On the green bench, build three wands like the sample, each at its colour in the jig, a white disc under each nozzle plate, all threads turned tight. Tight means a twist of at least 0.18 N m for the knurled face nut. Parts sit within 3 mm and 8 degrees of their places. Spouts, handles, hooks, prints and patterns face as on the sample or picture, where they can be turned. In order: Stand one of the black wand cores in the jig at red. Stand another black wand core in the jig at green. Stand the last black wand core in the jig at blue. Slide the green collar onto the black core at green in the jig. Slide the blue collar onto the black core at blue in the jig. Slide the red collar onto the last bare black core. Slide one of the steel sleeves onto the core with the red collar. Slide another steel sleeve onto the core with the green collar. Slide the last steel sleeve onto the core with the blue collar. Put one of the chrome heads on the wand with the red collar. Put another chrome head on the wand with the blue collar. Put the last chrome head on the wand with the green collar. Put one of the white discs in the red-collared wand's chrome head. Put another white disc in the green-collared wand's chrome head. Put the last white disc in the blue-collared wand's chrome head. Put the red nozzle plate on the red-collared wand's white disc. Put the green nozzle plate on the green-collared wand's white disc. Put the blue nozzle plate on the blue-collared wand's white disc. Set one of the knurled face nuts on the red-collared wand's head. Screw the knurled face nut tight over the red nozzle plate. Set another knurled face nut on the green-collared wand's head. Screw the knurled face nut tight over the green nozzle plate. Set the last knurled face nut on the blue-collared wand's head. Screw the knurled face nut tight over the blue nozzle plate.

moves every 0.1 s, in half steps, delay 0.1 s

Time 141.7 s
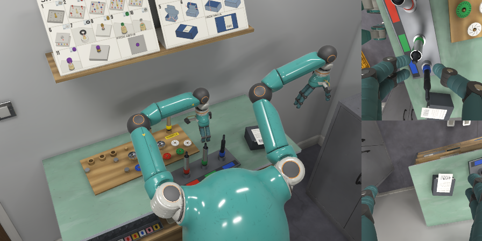C542 R639744549500600500404500473126t500425646i512574647m488574647e576720530 L520788544508600499476503597032t500525645i512476646m488475646e454737503

L420470552504472495500
L414494556504470495500
L411510557504468495500
L414524556504468495500
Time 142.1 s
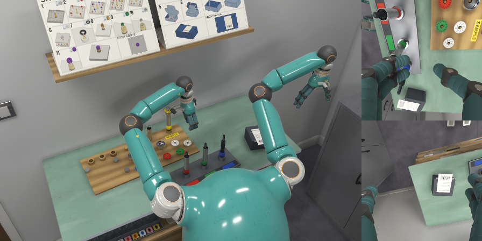C542 R639744549500600500404500473126t500425646i512574647m488574647e576720530 L504780555512599503457503590034t500526645i512475646m488475647e446735499

L419530554506470496500
L419538554506472496500
L420544552506472496500
L422548551506472496500
